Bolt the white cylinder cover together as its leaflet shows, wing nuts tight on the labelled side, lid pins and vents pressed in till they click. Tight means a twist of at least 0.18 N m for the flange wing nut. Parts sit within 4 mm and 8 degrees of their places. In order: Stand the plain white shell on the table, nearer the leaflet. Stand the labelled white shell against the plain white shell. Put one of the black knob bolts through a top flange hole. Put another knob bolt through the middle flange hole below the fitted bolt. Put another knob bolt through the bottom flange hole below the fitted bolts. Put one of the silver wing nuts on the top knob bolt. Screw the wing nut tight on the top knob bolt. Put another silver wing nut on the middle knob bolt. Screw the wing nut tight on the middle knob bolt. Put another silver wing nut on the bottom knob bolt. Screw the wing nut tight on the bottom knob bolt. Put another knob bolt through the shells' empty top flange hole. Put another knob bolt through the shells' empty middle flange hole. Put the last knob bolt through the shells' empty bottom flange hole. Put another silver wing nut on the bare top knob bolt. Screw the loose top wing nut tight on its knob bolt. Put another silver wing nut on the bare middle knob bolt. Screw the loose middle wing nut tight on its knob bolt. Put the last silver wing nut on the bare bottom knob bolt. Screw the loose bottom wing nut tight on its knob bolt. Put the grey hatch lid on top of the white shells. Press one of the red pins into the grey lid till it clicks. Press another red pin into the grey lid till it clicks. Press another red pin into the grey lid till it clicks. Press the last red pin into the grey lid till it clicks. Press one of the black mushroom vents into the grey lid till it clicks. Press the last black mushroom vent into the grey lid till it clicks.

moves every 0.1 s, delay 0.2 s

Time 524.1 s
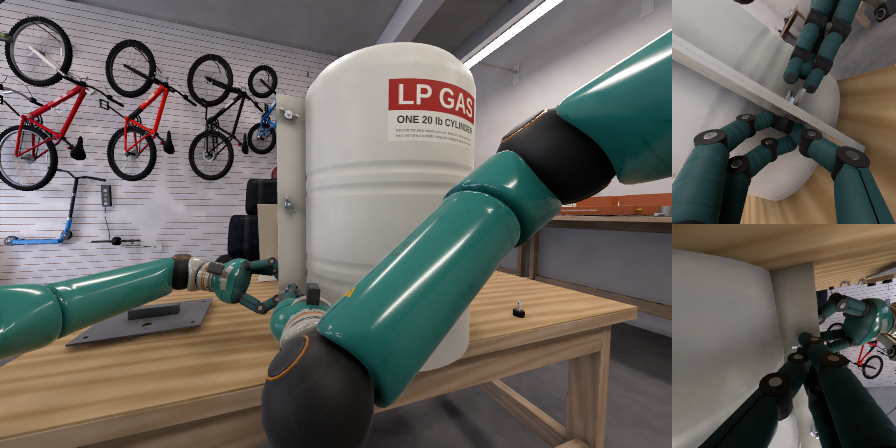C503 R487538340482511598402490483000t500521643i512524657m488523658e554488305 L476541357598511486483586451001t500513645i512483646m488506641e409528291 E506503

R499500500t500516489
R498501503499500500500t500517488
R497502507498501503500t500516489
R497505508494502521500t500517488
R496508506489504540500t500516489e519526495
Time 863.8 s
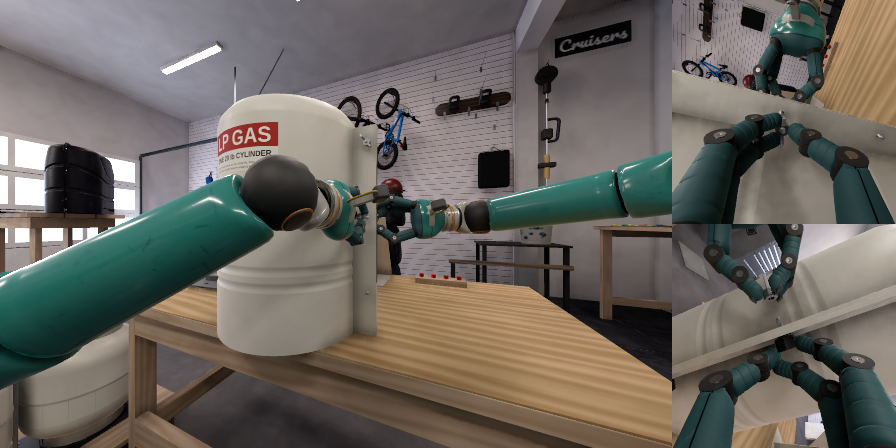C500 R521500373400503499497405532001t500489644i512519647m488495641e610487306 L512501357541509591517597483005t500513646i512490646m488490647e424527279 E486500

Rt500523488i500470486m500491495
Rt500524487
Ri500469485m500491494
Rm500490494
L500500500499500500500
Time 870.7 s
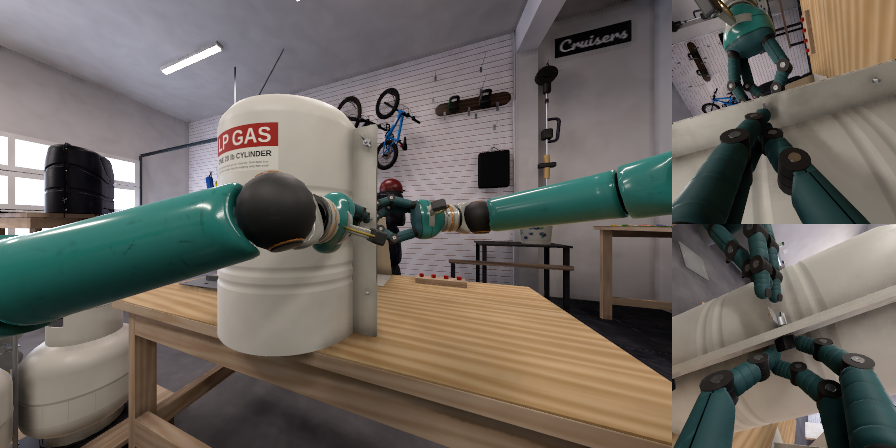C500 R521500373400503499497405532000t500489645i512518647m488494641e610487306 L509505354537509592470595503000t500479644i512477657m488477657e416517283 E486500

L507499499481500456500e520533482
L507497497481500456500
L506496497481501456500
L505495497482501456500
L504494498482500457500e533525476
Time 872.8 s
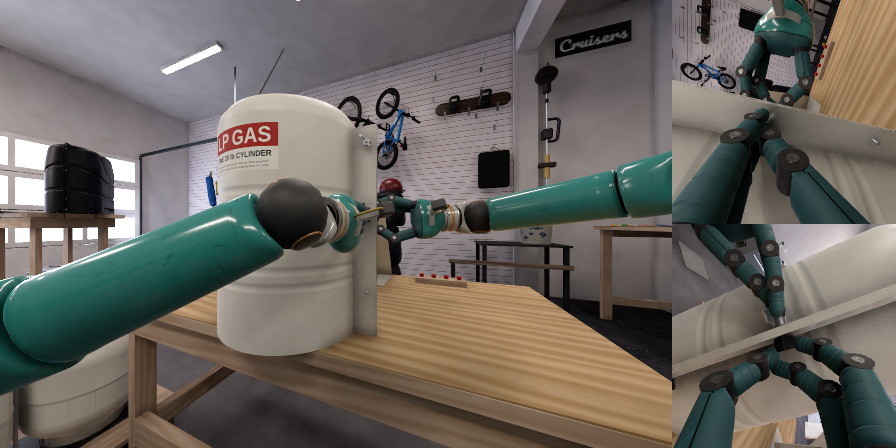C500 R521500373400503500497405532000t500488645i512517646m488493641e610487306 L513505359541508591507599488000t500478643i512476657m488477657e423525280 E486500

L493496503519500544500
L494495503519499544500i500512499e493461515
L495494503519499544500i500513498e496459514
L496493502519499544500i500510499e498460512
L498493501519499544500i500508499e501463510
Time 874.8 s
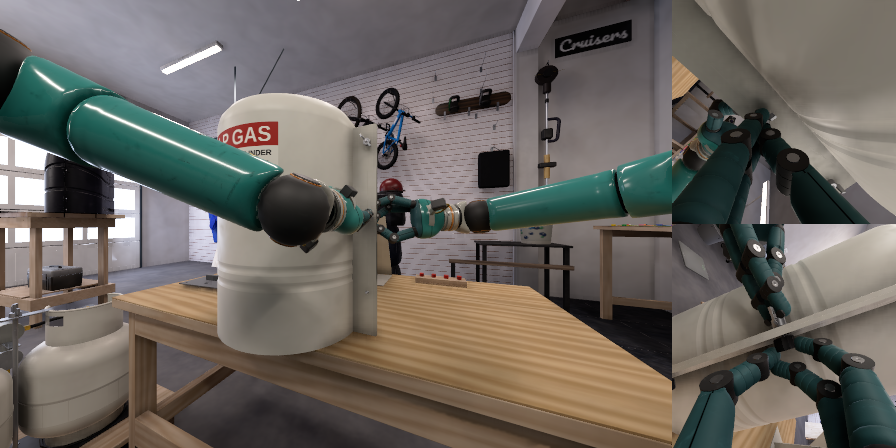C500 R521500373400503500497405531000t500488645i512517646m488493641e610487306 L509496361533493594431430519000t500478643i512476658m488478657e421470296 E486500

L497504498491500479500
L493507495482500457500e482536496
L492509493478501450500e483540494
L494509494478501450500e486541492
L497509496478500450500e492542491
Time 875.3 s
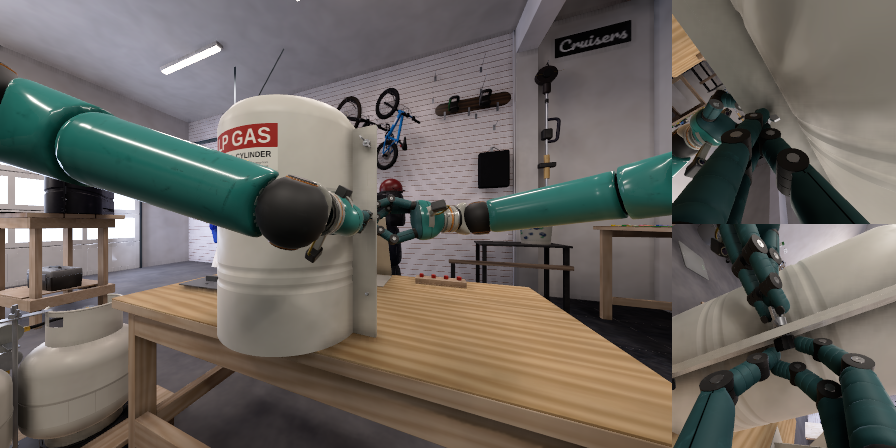C500 R521501373400503500497405532000t500488645i512517646m488493641e610487306 L508498360531496595414458527000t500478643i512476657m488477657e418478295 E486500

L501509498479500450500e496543490
L503508498479500450500e500545488
L504507498479500451500e503545486
L506506497479501450500e507544484
L507505496479500450500e510543483
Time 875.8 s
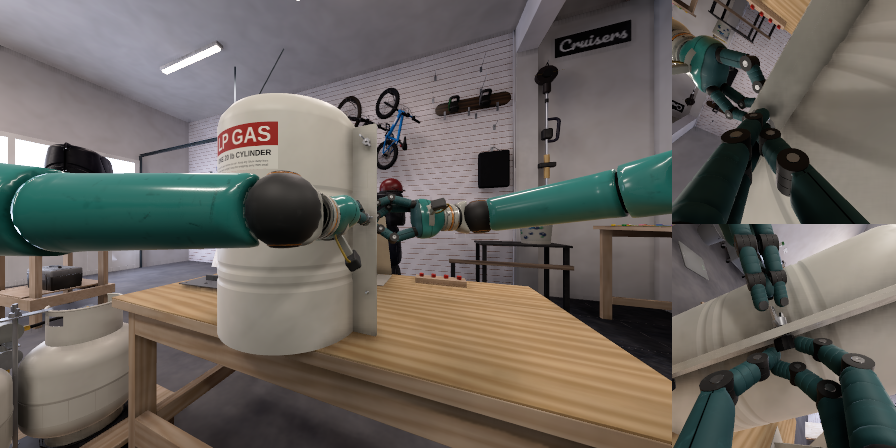C500 R521500373400503500497405532000t500488645i512517646m488493641e610487306 L507503358532506594421557523000t500478643i512476657m488477657e414501290 E486500

L508503495478500450500
L509501496479501451500
L509499496479501450500e523541477
L508497496479500450500e527537476
L507495496479500451500e532535474
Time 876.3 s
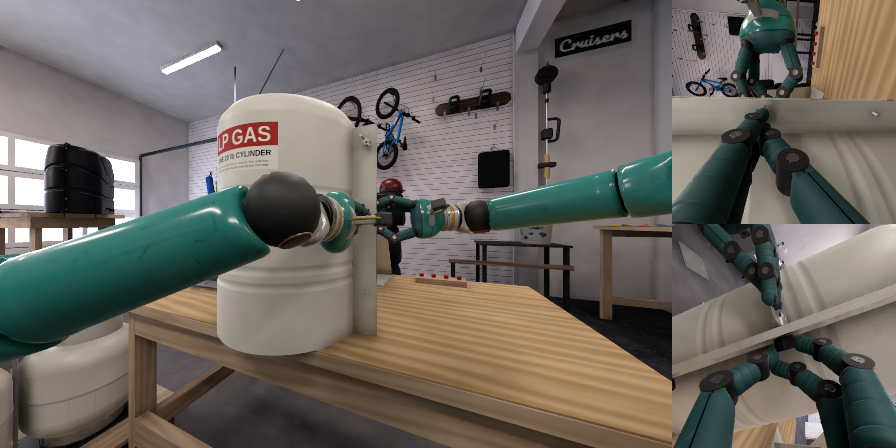C500 R521500373400503500497405532000t500488645i512517646m488493641e610487306 L512505356540510591504599487000t500478643i512476657m488477657e421525280 E486500

L506493497479500451500e536532472
L505492498479500450500e540528471
L504492499480500454500
L503495502488500472500
L504499506498500493500
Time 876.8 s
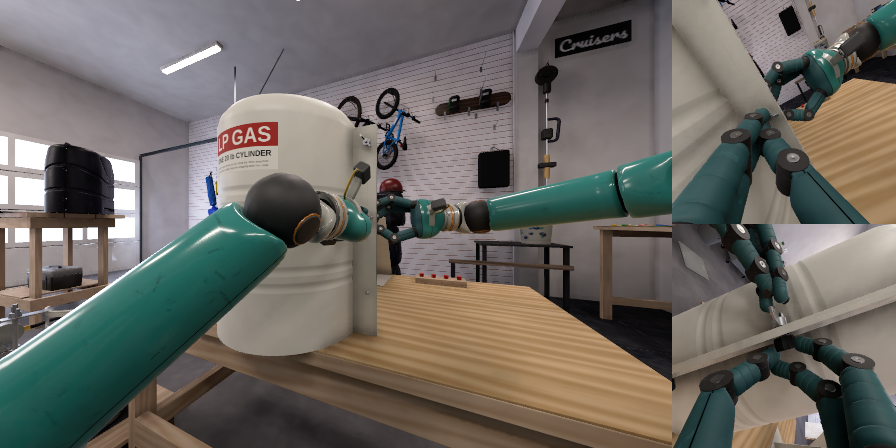C500 R521500373400503500497405532000t500488645i512517646m488493641e610487306 L516502354547504588579541455000t500478643i512476657m488477657e439543266 E486500

L503504508510500520500
L501507508518500541500e466479528
L498508506521499549500e460471532
L494507504522499550500
L492505504522500550500
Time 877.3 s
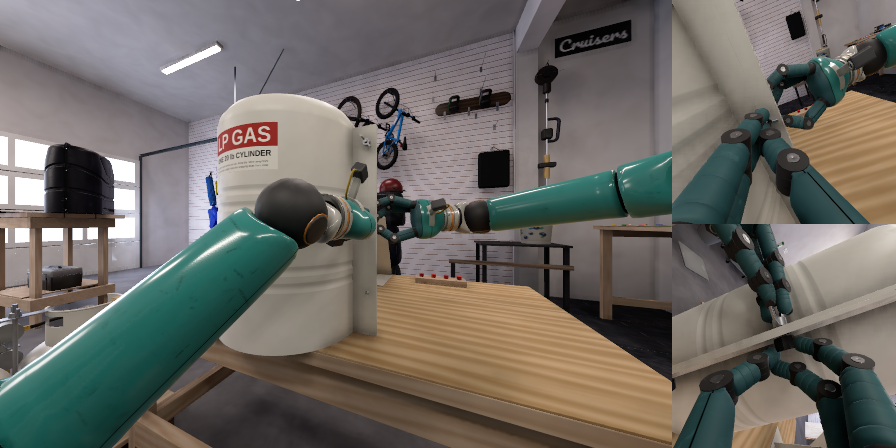C500 R521500373400503500497405532000t500488645i512517646m488493641e610487306 L518503357547504588576548457000t500478643i512476657m488477657e439541268 E486500

L492503504521500550500
L492501504521499550500e475458525
L492500504521499550500e479455523
L492498504521500550500e484456520
L492496504521500550500e488456518
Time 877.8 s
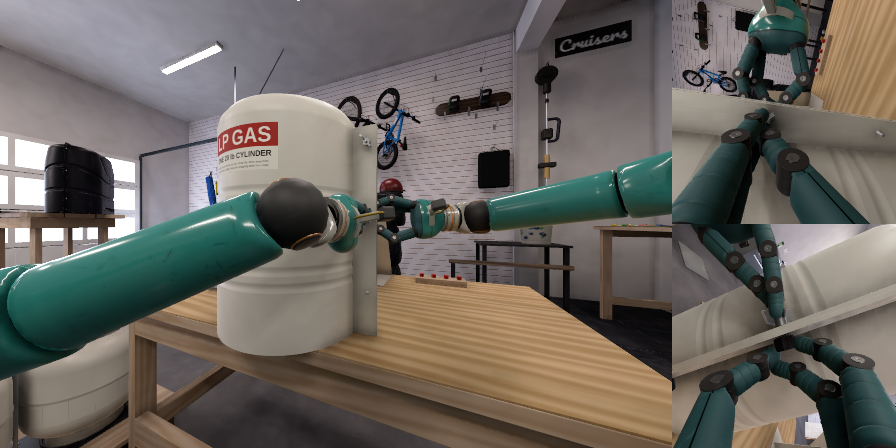C500 R521500373400503500497405532000t500488645i512517646m488493641e610487306 L513505359539509591498600491000t500478643i512476658m488477657e422522282 E486500

L494495503521499550500e493456516
L495493503522499550500i500509499e497455514
L497492502521500550500e500456512
L499491501521499550500e504455511
L500491500522499550500
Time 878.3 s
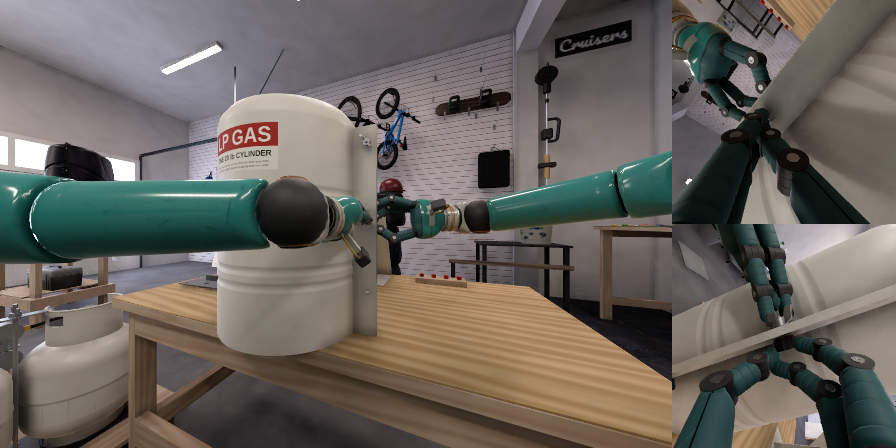C500 R521500373400503500497405532000t500488645i512517646m488493641e610487306 L508503361532504595418552526000t500478643i512475658m488477657e416498291 E486500

L502491499521500550500
L504491499521499550500i500509499e512457505
L505492498520499547500e516460504
L503496499512500529500e509475501
L502499500504500510500
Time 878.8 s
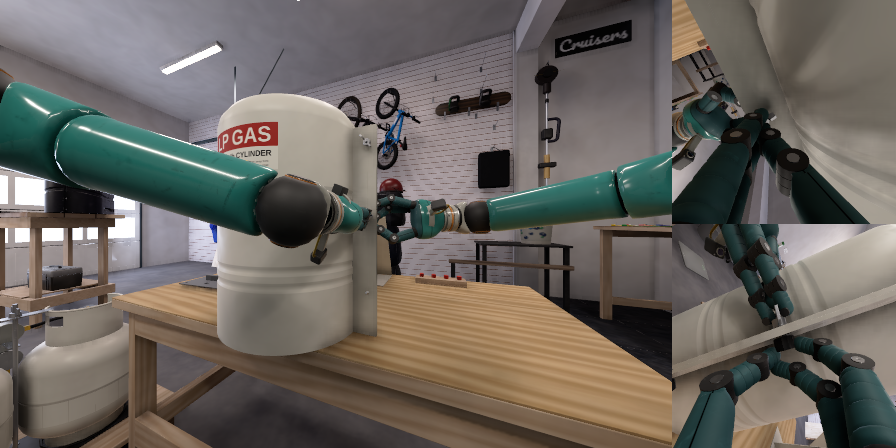C500 R521500373400503500497405532000t500488645i512517646m488493641e610487306 L508497361532495595416452526000t500478643i512475658m488477657e419474296 E486500

L501500500
hold
L500501500498500496500
L497504498491500481500
L493506495484500464500e485530497
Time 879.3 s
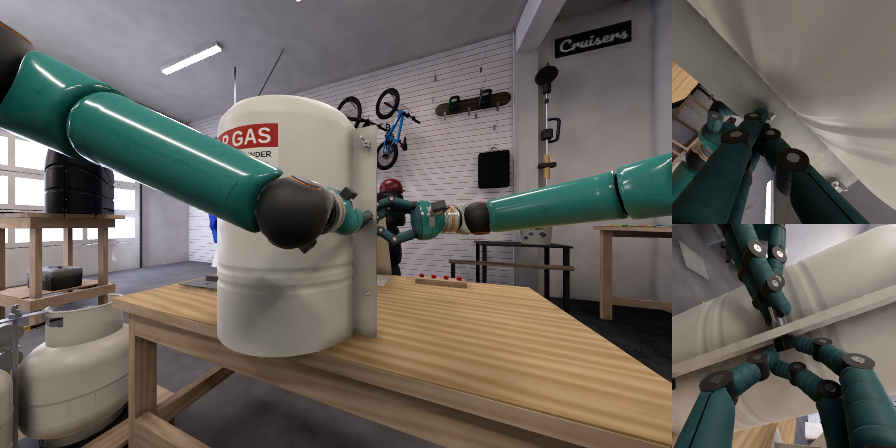C500 R521501373400503500497405532000t500488645i512517646m488493641e610487306 L509496361533493594432429519000t500478643i512475658m488477657e422469296 E486500

L492508494481500456500e483536495
L493508494481500454500e486537494
L497508496481500455500
L500508498480501455500
L502508499480501455500e497540490
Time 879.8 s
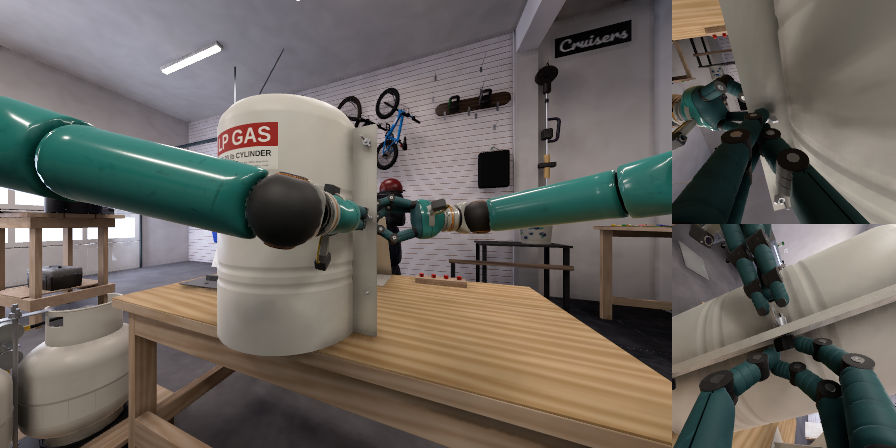C500 R521500373400503500497405532000t500488645i512517646m488493641e610487306 L506499358531499595405491531000t500478643i512476658m488476657e415483294 E486500

L504508498481500455500e500539489
L505507497481500455500e503539488
L506505497481500454500e505540487
L506504497481500455500e508540485
L507502496481501456500e511539483
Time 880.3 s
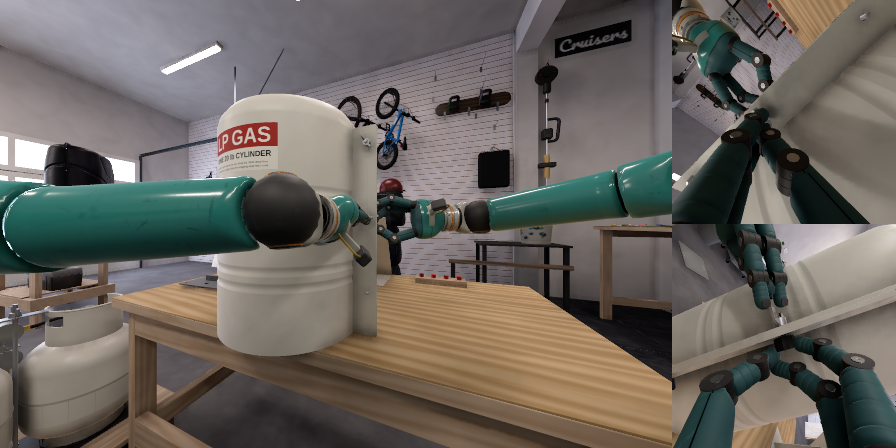C500 R521500373400503500497405532000t500488645i512517646m488493641e610487306 L508504357534507594436575517000t500478643i512476658m488476657e414505288 E486500

L508501496481501455500e515539481
L508500496480500455500e519538480
L508498496480500455500e523537479
L508496496481500455500e526534478
L506495497481500455500
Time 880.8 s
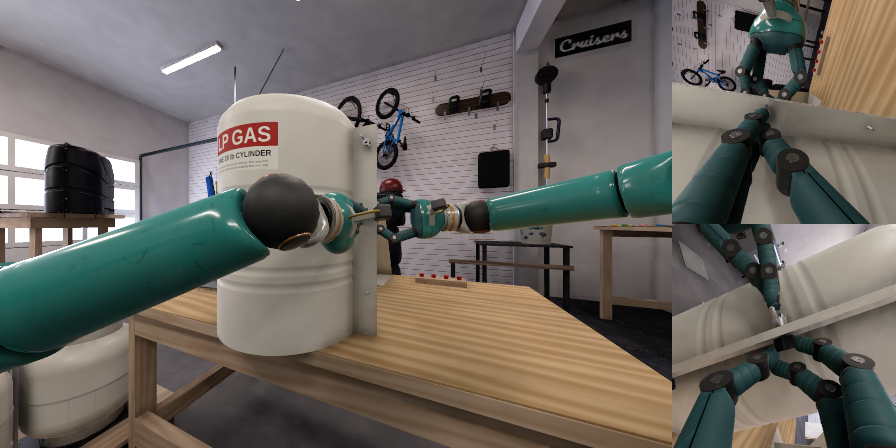C500 R521500373400503500497405532000t500488645i512517646m488493641e610487306 L512506355541510591517597482000t500478643i512476658m488476657e422526279 E486500

L505493498482500455500
L504493498481500455500
L503493499482500458500e535520476
L503495503490500475500
L504499506499500495500
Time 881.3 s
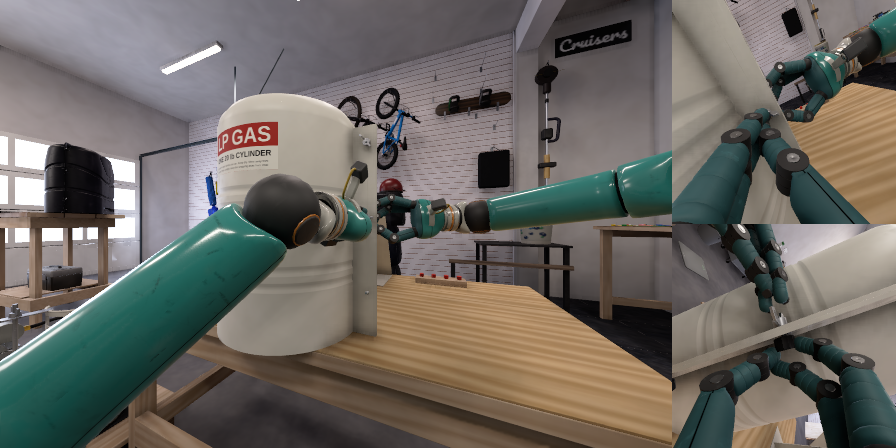C500 R521500373400503500497405532000t500488645i512517646m488493641e610487306 L516502354547504588581538455000t500478643i512476658m488476657e439543265 E486500

L503503508508500518500
L502506507516500537500
L498507506519500544500e465474528
L495507504520499545500e465471527
L494506503520499545500
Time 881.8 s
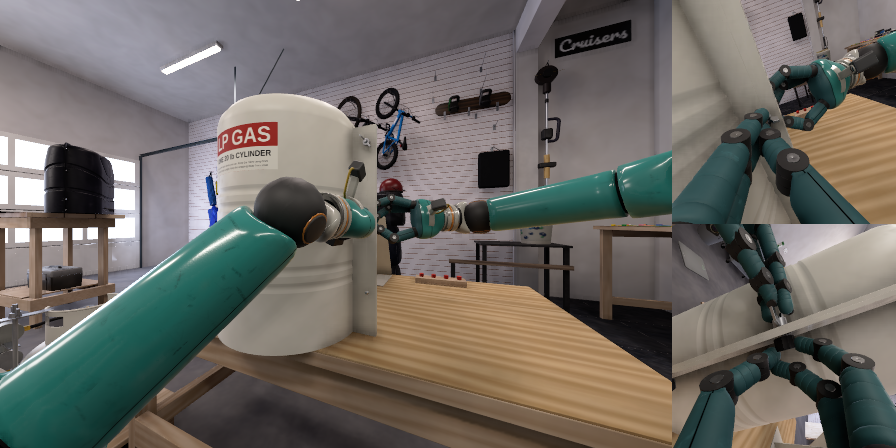C500 R521500373400503500497405532000t500488645i512517646m488493641e610487306 L518502357547504588578544456000t500478643i512476658m488476657e439541268 E486500

L493504503519500546500
L493502503519500545500e475463522
L493501503519500545500e479461520
L493500503519500545500e484461518
L493498503519500545500e487460517
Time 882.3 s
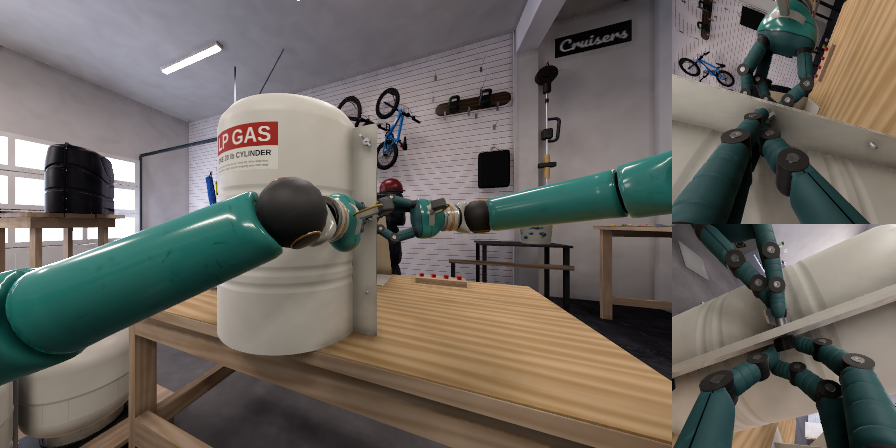C500 R521500373400503500497405532000t500488645i512517646m488493641e610487306 L514505359541509591511598486000t500478643i512475658m488477657e423523281 E486500

L493497503519499545500e491460516
L494495503519499544500e494460514
Rt500525487i500468483 L495494503519500545500e497460512
L497493502519500545500e500461511
L498492502520499545500e503461510
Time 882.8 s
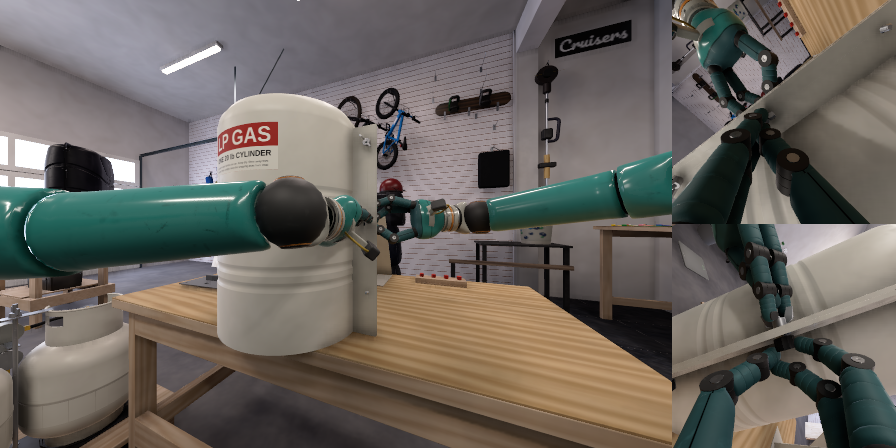C500 R521500373400503500497405532000t500488645i512517646m488493641e610487306 L509504361534506594432571520000t500478643i512475658m488477657e416502290 E486500

L499492501519499545500e506461508
L501492500519499545500e507462506
L502492499519500545500e510462505
L503492498519500545500e513462504
L504493498518499541500e513464502
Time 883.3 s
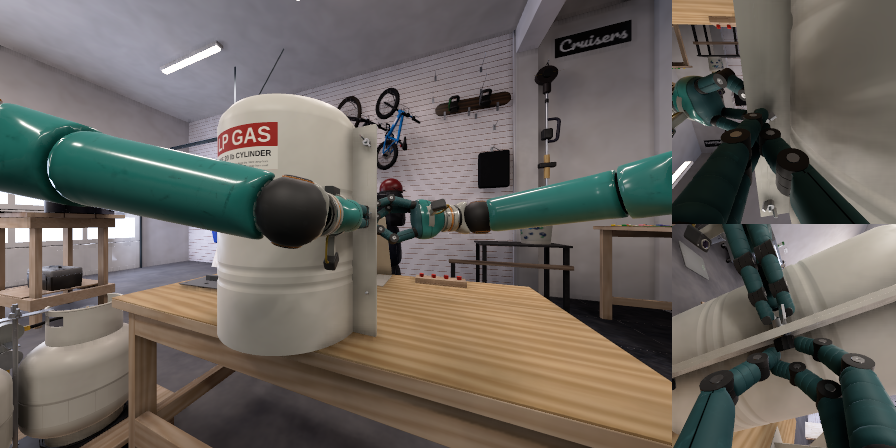C500 R521501373400503500497405532000t500488645i512517646m488493641e610487306 L508499361531498595406484531000t500478643i512475658m488477657e417481295 E486500

L503496499511499526500
L501499500503500509500
hold
L500501500500500500500
hold
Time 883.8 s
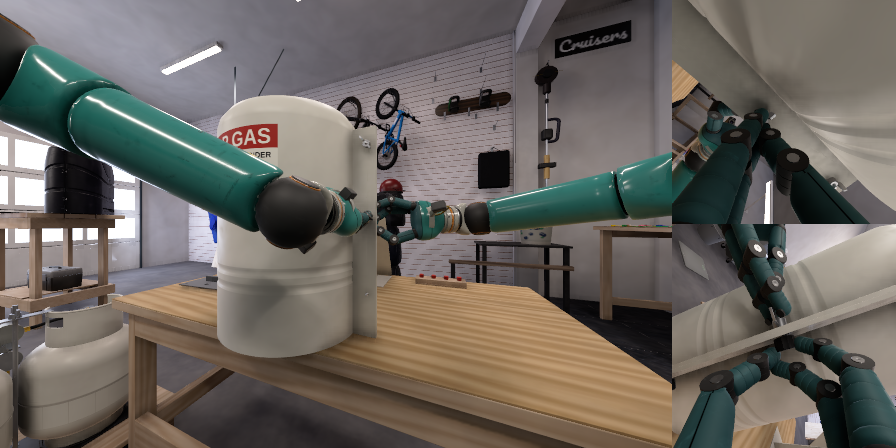C500 R521501373400503500497405531000t500488645i512517646m488493641e610487306 L509496361534493594432429519000t500478643i512475658m488477657e422467296 E486500

L500501500499500497500
L496504498491500481500
L493507496484500464500
L492508494481500456500e483536496
L494507494480500454500e484536494
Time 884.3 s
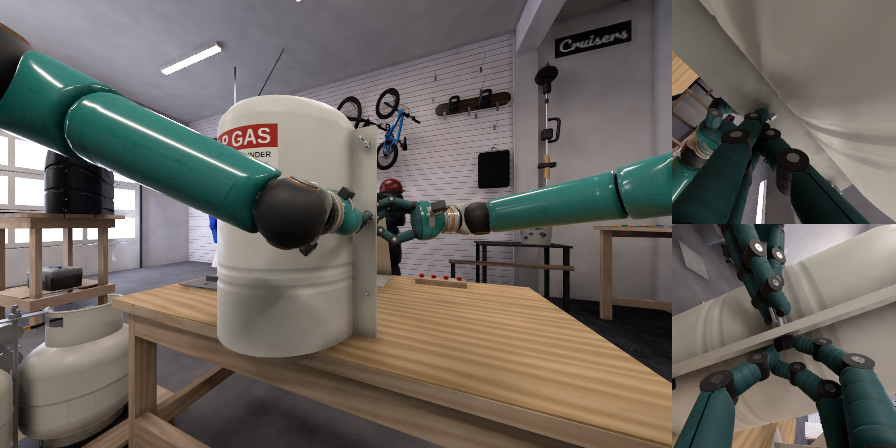C500 R521501373400503500497405532000t500488645i512517646m488493641e610487306 L508497360533495594424440523000t500478643i512476658m488477657e420470296 E486500

L498507496481500455500e488538493
L500508498481500455500e493538492
L502509499481501455500e496538491
L504507499480501455500e499539490
L505506497480500455500e502540489
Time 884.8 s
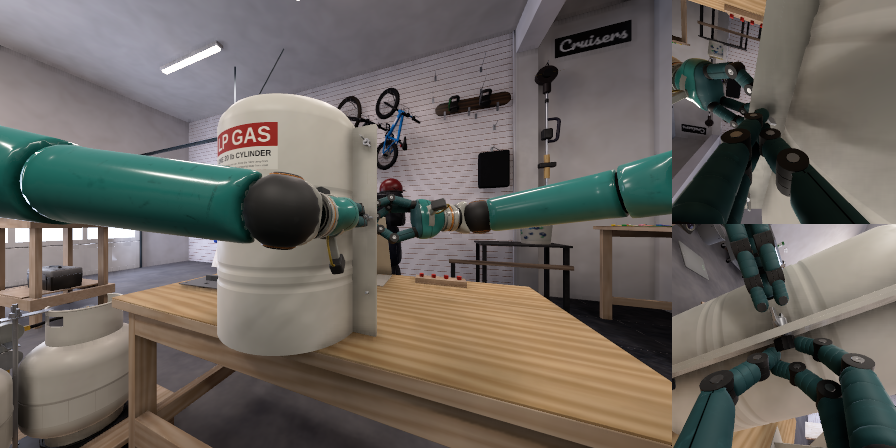C500 R521500373400503500497405532000t500488645i512517646m488493641e610487306 L506502358531503595409528529000t500478643i512476658m488477657e414490292 E486500

L506505496481500455500e505539487
L507504496481500456500e507539485
L507503497481501456500e510540484
L508501496481501455500e513540482
L508499496481500455500e518538481
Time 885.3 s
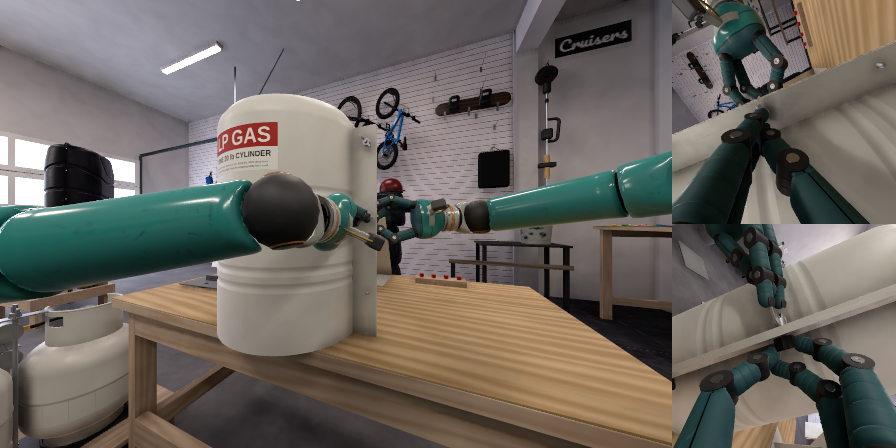C500 R521500373400503500497405532000t500488645i512517646m488493641e610487306 L509505357537509593465594504000t500478643i512476658m488477657e416512286 E486500

L507497496481500455500e521537479
L507497497481500455500e525536477
L507495497480500455500e529534476
L505493497481501455500e532530475
L504493498481500455500e534527474
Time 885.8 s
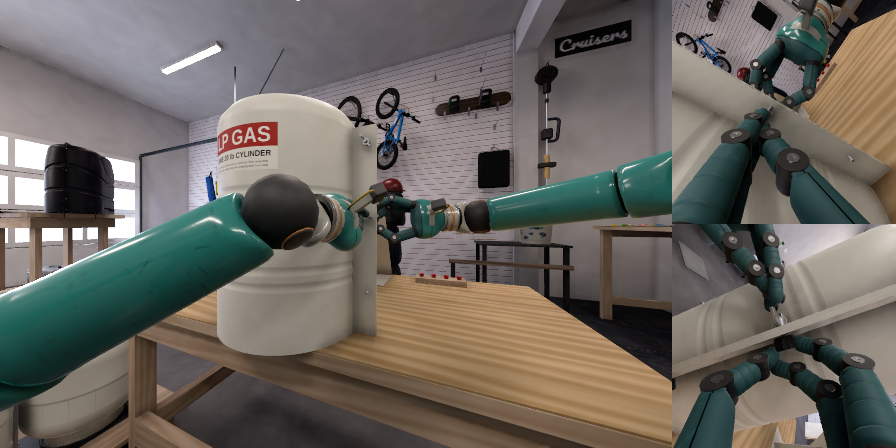C500 R521500373400503500497405532000t500488645i512517646m488493641e610487306 L514505355544508589548582469000t500478643i512476658m488477657e426532275 E486500

L503493499482500459500
L503495503490500475500
L503499506498500494500
L503503508508500518500
L502506508517500537500
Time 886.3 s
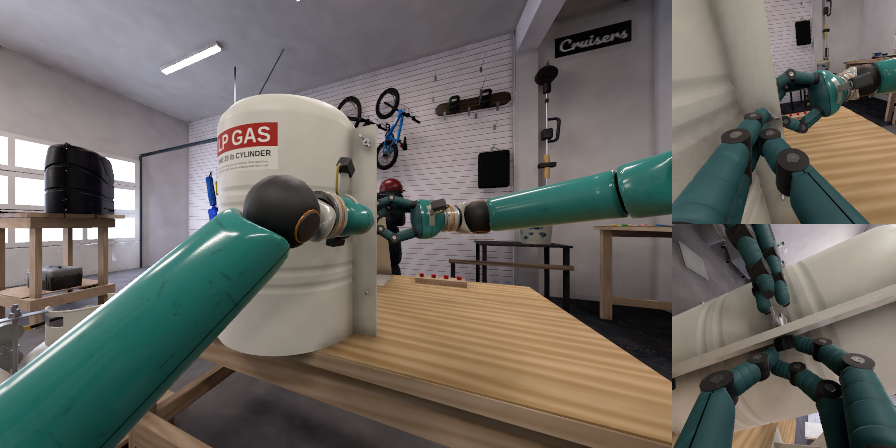C500 R521500373400503500497405532000t500488645i512517646m488493641e610487306 L517501354548502588586516452000t500478643i512476658m488477657e443545264 E486500

L498507506520499544500e466474527
L495507503520499545500e466470527
L494506502519500546500e469467525
L493504503519500545500e474464523
L493502503520500545500e477462521
